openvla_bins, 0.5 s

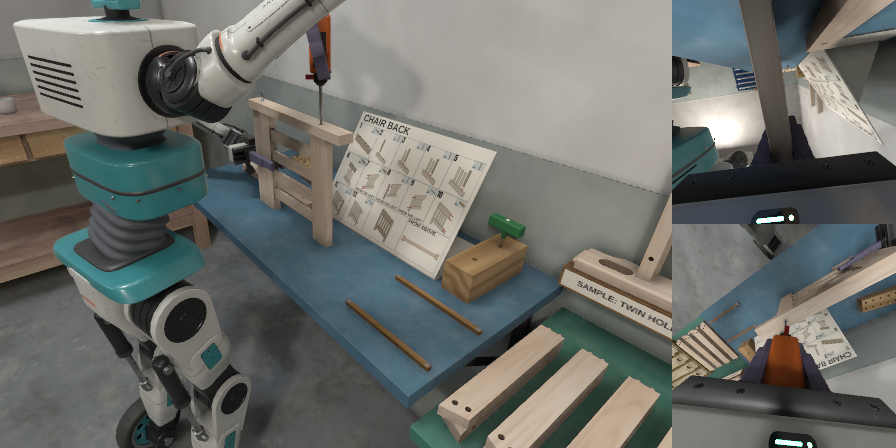R -25 -316 875, 24 85 47, 3 -49 87, 42. L -163 -162 1157, 60 39 -70, 80 -29 53, 20. Base. Camera 563, 1 -87 -49

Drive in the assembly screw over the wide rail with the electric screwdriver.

127 121 124 127 116 121 63 128 128 128 128 128 128 1 128 128 128
